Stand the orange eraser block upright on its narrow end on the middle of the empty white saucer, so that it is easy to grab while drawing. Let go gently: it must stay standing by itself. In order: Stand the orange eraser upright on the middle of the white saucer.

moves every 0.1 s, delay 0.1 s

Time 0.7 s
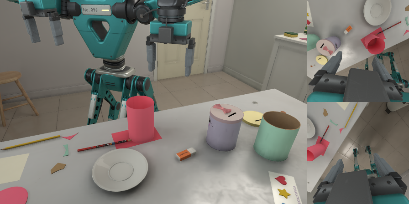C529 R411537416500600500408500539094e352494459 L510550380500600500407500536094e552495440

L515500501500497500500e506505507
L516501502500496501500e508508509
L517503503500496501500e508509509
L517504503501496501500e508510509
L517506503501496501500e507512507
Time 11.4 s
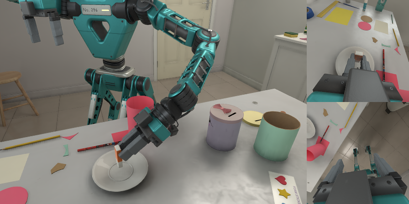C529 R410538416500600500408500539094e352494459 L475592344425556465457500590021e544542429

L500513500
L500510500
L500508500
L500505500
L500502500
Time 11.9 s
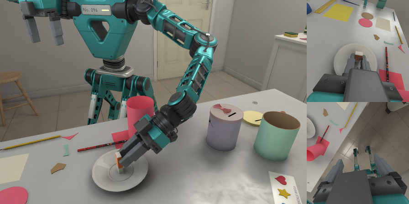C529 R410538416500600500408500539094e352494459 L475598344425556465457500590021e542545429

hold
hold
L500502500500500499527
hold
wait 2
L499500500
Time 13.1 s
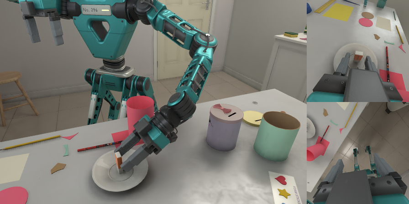C529 R410538416500600500408500539094e352494459 L475598345425556465457500590048e542545429

L514486506500500500522e512486506
L519477508e517482511
L522469510500500500522e520477514
L521462510e519475514
L516462508500501501516e514476510
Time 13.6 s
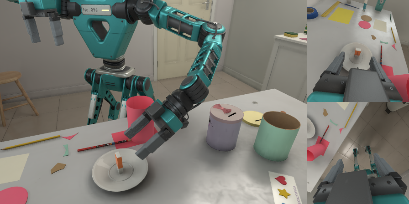C529 R410538416500600500408500539094e352494459 L484586349425556464457500590082e549537434

L510470505e509483508
L506480502500500500500
hold
hold
hold
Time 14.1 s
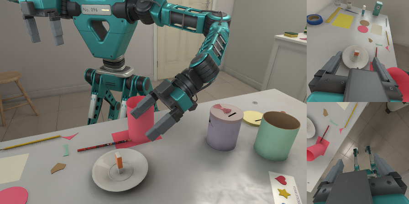C529 R410538416500600500408500539094e352494459 L488575351425556465457500590094e554529438

hold
hold
L500500500
hold
hold
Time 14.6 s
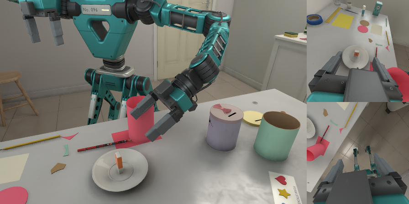C529 R411538416500600500408500539094e352494459 L488575351425556465457500591094e554529438

hold
hold
hold
hold
hold
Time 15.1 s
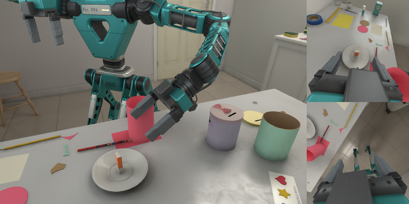C529 R410538416500600500408500539094e352494459 L488575351425556465457500591094e554529438

done
